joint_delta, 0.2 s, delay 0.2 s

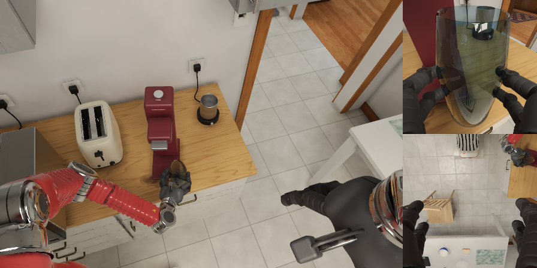R joints 129 1 -88 51 121 -115 -32, 471 14 1619, 0 0 -100, 0 100 0, 126, tips 18 -74 147, 18 74 147, -18 74 147, -18 -74 147. L joints 1 35 -46 80 -38 -85 -147, 368 483 890, 43 82 -38, 89 -46 0, 71, tips 18 44 147, 18 -43 146, -18 -42 146, -18 44 146. Torso joints 711. Camera 290 5 1986, 18 50 -84, 95 -30 3

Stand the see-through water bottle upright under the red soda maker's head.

R500501500501500500500500 L491491504502496472509485t500474495i500538490m500539489r500461490
